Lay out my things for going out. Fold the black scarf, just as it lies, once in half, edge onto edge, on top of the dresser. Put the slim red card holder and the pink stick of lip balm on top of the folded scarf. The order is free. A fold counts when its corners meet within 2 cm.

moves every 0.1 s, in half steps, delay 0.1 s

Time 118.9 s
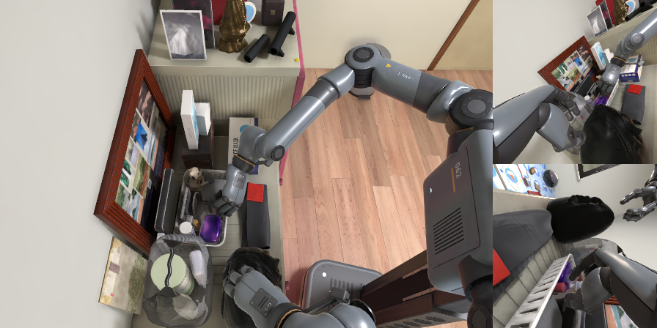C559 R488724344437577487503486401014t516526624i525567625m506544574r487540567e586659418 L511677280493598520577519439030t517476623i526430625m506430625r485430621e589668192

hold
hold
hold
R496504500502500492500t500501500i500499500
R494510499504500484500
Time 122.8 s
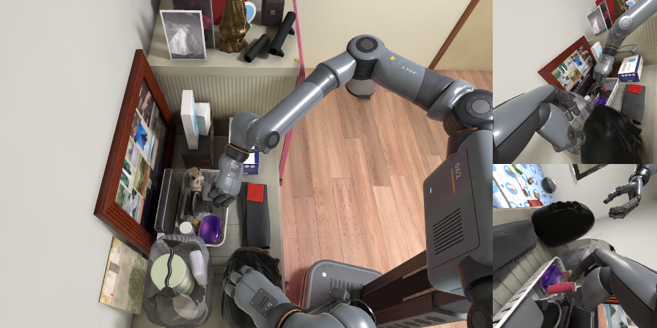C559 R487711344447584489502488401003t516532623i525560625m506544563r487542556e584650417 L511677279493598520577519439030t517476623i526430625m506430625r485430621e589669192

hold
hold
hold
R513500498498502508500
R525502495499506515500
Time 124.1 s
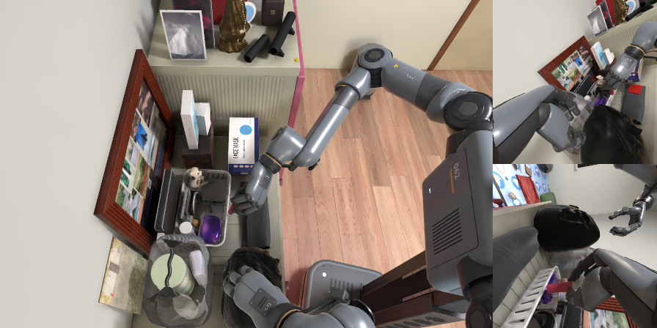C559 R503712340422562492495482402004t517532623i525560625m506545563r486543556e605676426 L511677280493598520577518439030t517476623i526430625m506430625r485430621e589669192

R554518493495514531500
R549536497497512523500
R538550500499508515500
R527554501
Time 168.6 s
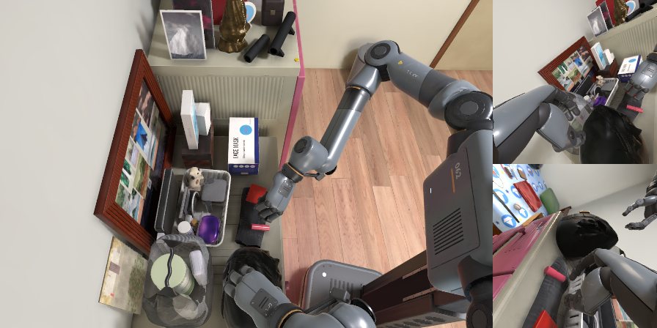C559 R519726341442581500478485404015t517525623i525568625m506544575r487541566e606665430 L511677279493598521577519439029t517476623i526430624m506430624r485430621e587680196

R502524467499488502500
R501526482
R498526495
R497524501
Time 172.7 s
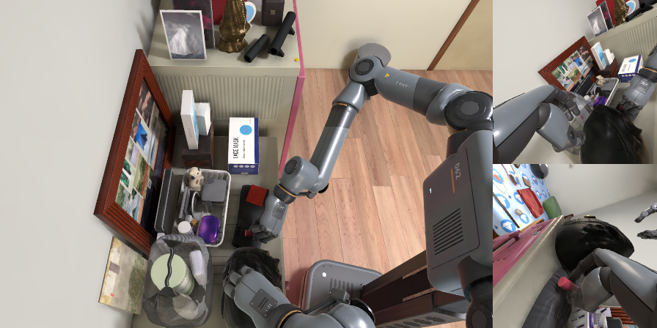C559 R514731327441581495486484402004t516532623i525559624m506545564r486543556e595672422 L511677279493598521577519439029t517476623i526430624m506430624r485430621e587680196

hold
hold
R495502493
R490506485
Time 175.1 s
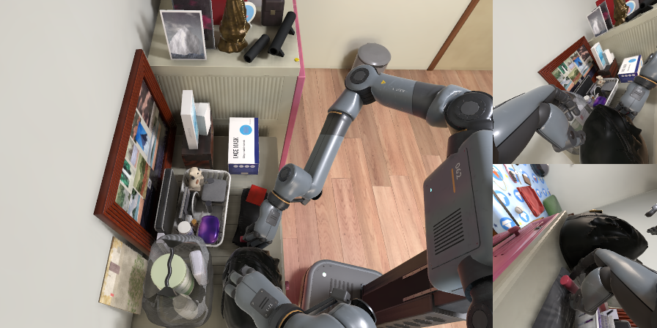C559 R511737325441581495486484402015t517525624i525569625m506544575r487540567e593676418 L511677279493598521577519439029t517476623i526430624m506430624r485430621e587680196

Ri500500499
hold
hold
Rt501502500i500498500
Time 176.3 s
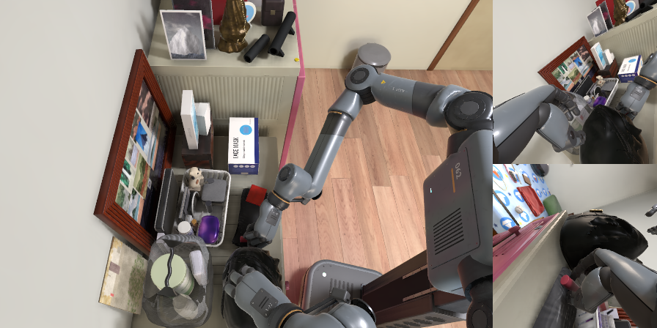C559 R511737325441581495485484402008t516530623i525564625m506544569r487540561e593676418 L511677279493598521577519439029t517476623i526430624m506430624r485430621e587680196

Rt501500500m500500503r500500503
hold
Rm500500502r500500502
hold
Rt501501500i500498500m500500501r500500501
R499498497t501505499i500494499m500500499r500500499
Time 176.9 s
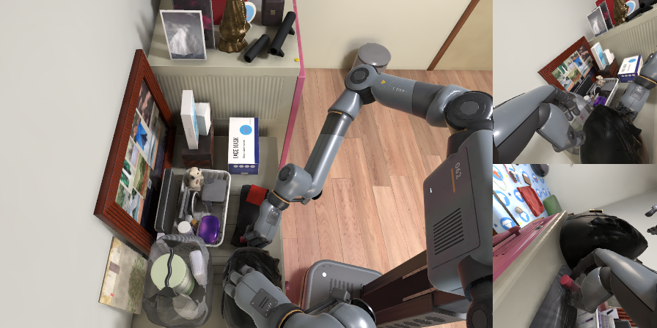C559 R511737325441581495486484402007t516531623i525565624m506544572r487541565e593676418 L511677279493598521577519439029t517476623i526430624m506430624r485430621e587680196

R499496497t501508498i499491498m500500497r500500497
Rt501508498
R500498500t501508498i499493498m500500497r500500497
Rm500500497r500500497
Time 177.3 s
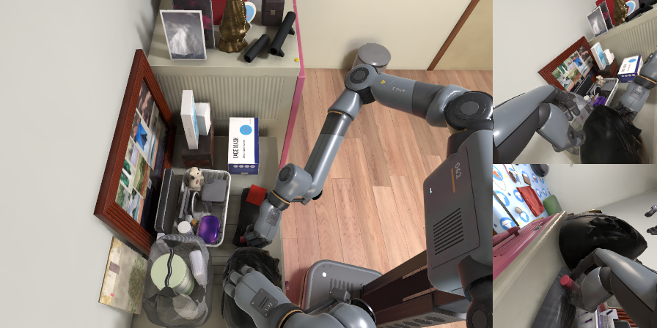C559 R511737325441581495485484402003t516533622i525561624m506544570r487541562e593676418 L511677279493598521577519439029t517476623i526430624m506430624r485430621e587680196

Rm500500497
Rt502508498i500492497m500500497r500501497
Rm500500497
R500498500 L501500503t500502500i500498500m500499500r500499500
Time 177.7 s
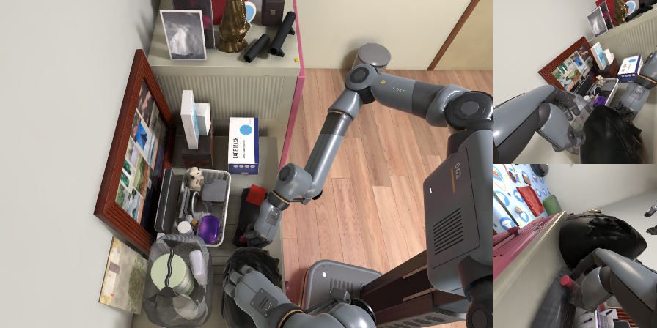C559 R511736325441581495485484402003t516533622i525561624m506544566r487541558e593676418 L511677279493598521577519439029t517476623i526430624m506430624r485430621e587680196

R502486501m500501498r500501498 L500500516498498499500
R504472502 L502500535496494500500t500503500i500497500m500497500r500497500
R504462505 L504502561494490499500t500504500i500497500m500496500r500496500
R508456511 L507504588494488499500
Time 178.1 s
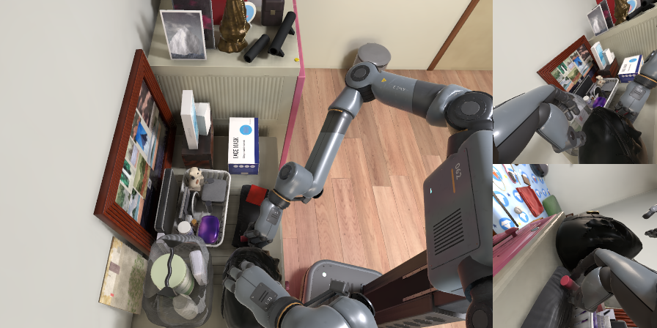C559 R511733325441581495486484402003t516533622i525561624m506545564r486542557e592674419 L511677283493598519578518440033t516478623i526428624m506429624r485429621e584678197

R512456525500502500500 L509504602494488499500t500506500i500495500m500495500r500495500
R518460542500504500500 L508506608491486500500t500503500i500497500m500498500r500498500
R528476567501508503500 L507506613491484500500t500507500i501493500m500493500r499493500
R535494587500510504500 L509506614492484498500t500502500i500498500m500498500r500498500
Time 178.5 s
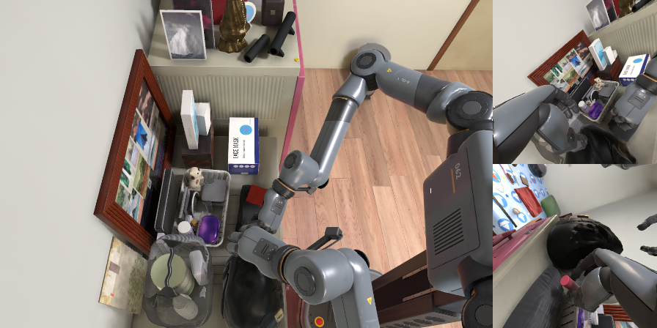C559 R514723331441580497484484403003t516533622i525561624m506545564r486543556e599665426 L512679306492599512585513449043t516483623i526423624m506423624r485423621e561673212

R539504596500510504500 L510512612492486498500t500507500i501494500m500493500r499493500
R538506598500510504500 L512520609491488500500t500502500i500498500m500498500r500498500
R538506595500512504500 L511534601493488501500t500506500i501494500m500494500r499494500
R538506593501512503500 L509546593495488502500t501502500i500498500m500499500r500499500
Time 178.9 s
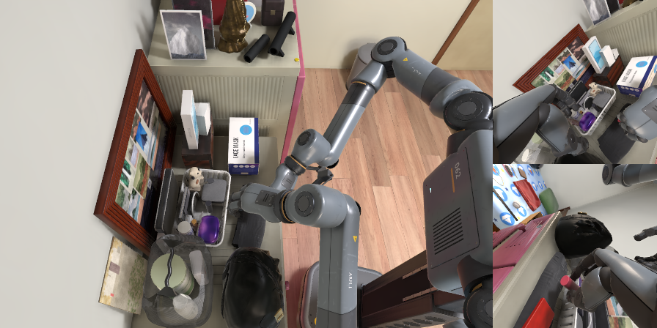C559 R522724352438578501476483404003t516533622i525561624m506545564r486543556e618663435 L514682330493600504590508457054t516489623i527418625m506418624r484418621e546673235

R538506593501512503500 L509558584494490503500t501504500i500496500m500496500r500496500
R537506592500512504500 L511566576495492504500
R536506594500512504500 L511574572496494503500
R538506595502512505500 L511578569496494503500i500499500
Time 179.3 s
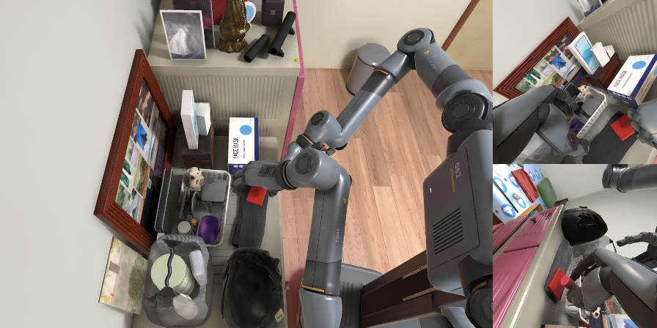C559 R530725373436577507468483407003t516533622i525561624m506545564r486543556e637660438 L515695348491600499593508464062t517492623i527414625m506414624r484414621e544677253

R535506591502512505500 L508580561498494504500
R532506581501510503500 L508576549498496504500e509518543
R524504561501508503500 L506572531e508516527
R513504539 L501564514
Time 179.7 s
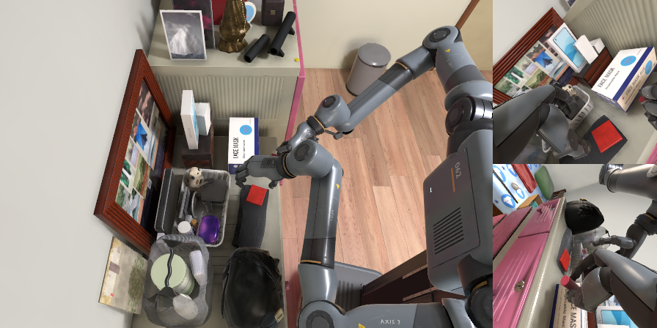C559 R536726390435575512463482409003t516533622i525561624m506545564r486543556e649658438 L516710359490599496594508467063t517493623i527414625m506413624r484413621e545680262

R506502519 L500562504
R501500503500502500500 L499558502
L499550502
L501538503
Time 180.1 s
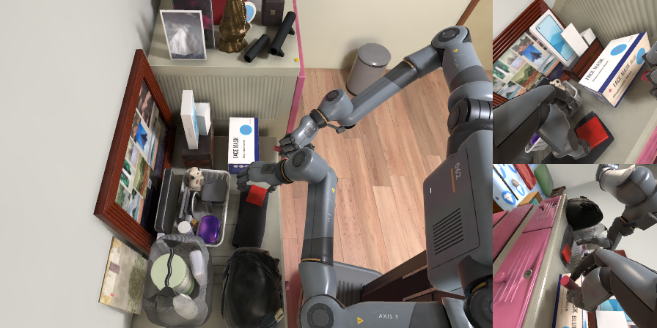C559 R538726395435574514461482410003t516533622i525561624m506545564r486543556e654658437 L516725361490599496594509467063t517493623i527414625m506413624r484413621e548686264

L502522501
R500500500
hold
hold
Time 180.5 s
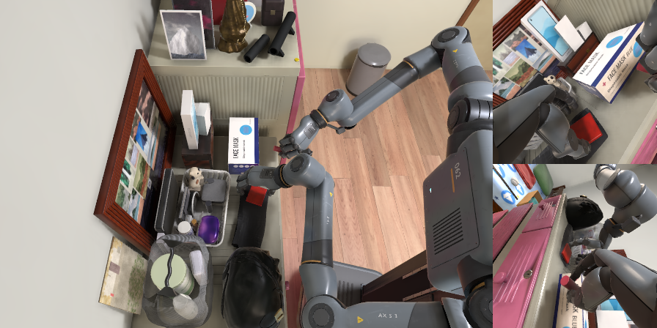C559 R538726395435574514461482410003t516533622i525561624m506545564r486543556e653659437 L517729362490599496594509467063t517493623i527414625m506413624r484413621e549687264

hold
L502508501
L504518500
L506522501
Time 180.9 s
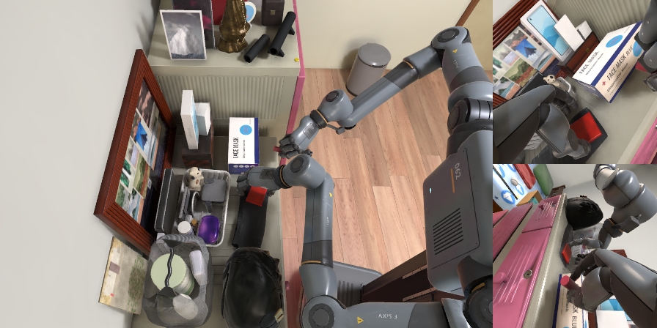C559 R538726395435574514461482410003t516533622i525561624m506545564r486543556e653659437 L517730362490599496594509467063t517493623i527414625m506413624r484413621e549687264

L504522500
L501518498e500500500
L499516497
L496514498
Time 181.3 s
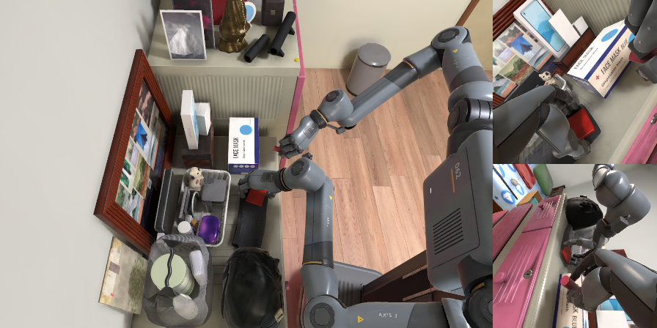C559 R538726395435574514461482410003t516533622i525561624m506545564r486543556e653659437 L517735362490599496594509467063t517493623i527414625m506413624r484413621e550688264

L498514499t500498500i500503500m500503500r500503500
L498508499t500495500m500501500r501506500
Lt500498500m500502500r500502500
L498500499
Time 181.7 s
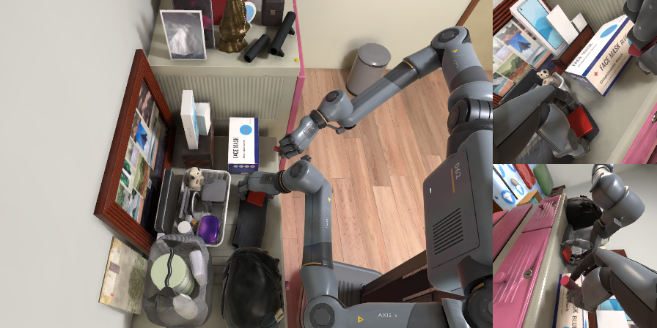C559 R538726395435574514461482410003t516533622i525561624m506545564r486543556e653659437 L517737362490599496594509467058t517490623i527416625m506415624r484417621e550689263

Lt500498500i500503500m500503500r500501500
Lt500496500i500502500m500501500r500505500
Lt500490500i500505500m500502500
Lt500484499i499509500m500504500r500504500
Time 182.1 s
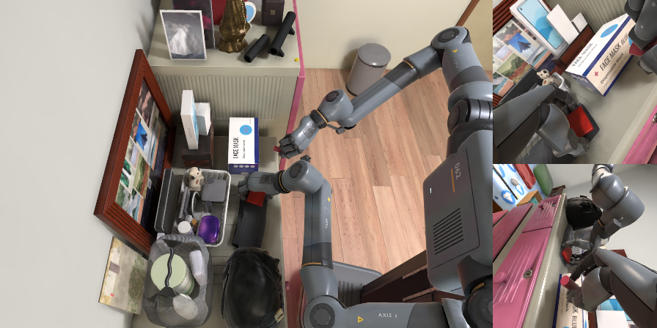C559 R538726395435574514461482410003t516533622i525561624m506545564r486543556e653659437 L517737362490599496594509467052t517486623i527418625m506417625r484420621e550689263

Lt501484498i499510499m500505499r500503500
Lt501485498i499510499m500506499r500502500
Li499510499
Lt501485498i499510499
L500498500i499511499m500505500
L501492498
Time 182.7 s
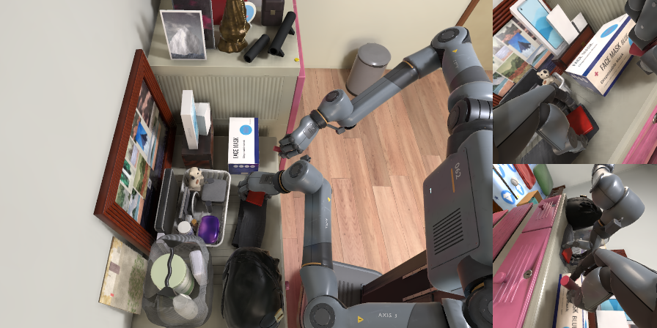C559 R538726395435574514461482410003t516533622i525561624m506545564r486543556e653659437 L517737362490599496594509467047t517484624i527420625m506420624r484420621e550689263

L501484498
L500478496
L500476496t501483497m500505499r500502500
L499476497
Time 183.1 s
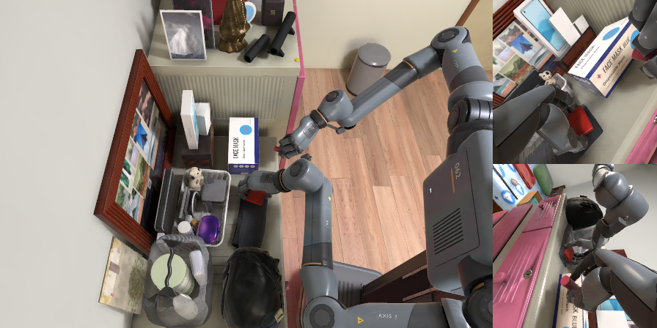C559 R538726395435574514461482410003t516533622i525561624m506545564r486543556e653659437 L517733361490599496594509467047t517484624i527420625m506420625r485421621e549688263

L499478497
hold
hold
L500500500
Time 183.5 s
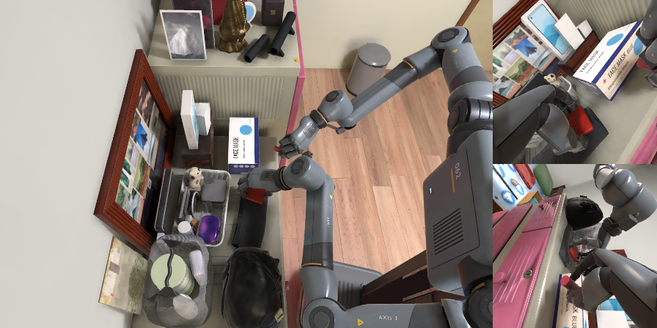C559 R538726395435574514461482410003t516533622i525561624m506545564r486543556e653659437 L517730361490599496594509467047t516484624i527420625m506420625r485421621e549687262

hold
L501498498
L501496485501498503500
R499498497 L503492470504498505500
R496498486501498498500 L503486447510496507500e501500439
